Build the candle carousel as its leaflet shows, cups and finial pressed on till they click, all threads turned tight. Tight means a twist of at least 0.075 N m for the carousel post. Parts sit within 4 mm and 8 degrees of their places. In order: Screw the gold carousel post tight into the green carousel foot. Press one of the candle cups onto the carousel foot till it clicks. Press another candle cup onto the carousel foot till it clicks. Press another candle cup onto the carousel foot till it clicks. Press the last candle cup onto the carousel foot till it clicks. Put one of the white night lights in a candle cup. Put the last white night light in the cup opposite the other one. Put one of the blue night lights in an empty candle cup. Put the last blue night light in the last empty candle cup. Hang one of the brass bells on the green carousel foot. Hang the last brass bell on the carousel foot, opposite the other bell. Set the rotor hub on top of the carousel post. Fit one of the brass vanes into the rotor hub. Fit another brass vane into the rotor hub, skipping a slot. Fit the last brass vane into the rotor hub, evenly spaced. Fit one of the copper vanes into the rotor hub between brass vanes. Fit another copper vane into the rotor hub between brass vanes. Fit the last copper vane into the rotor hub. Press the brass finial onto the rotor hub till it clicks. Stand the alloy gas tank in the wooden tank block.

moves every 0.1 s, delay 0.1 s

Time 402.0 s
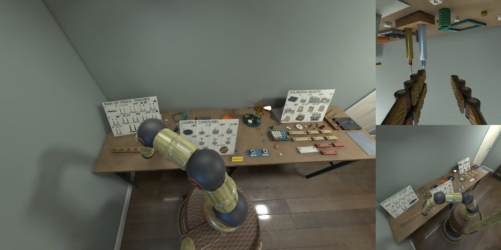C552 R470698399553510584415501553045e469596314

R477481491500500500540
R477481491500500501540
R480483492500500501540
R484485493501500500540
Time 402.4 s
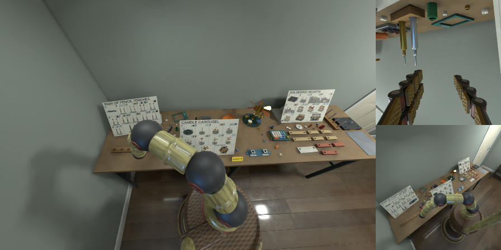C552 R459691395552511584415501553061e467592309

R489490495501500500540
R492493497500500500540
R495494498500500500540
R498495498500500500536
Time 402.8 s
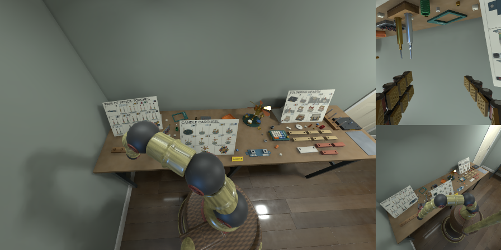C552 R453687394553510584415500553096e465591306

hold
R501497499
hold
hold
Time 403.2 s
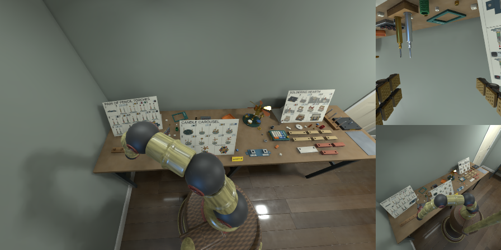C552 R453686393553510584415500553130e465590306

hold
hold
hold
hold
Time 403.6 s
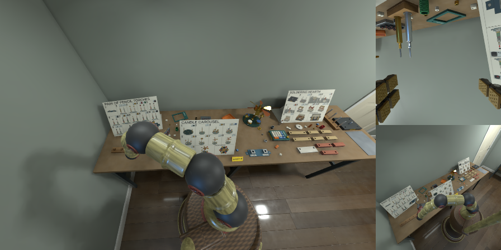C552 R452686393553510584415500553132e465590305

hold
hold
hold
hold
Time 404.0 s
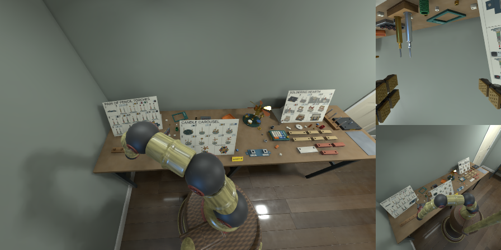C552 R453686393553510584415500553132e465590305

done
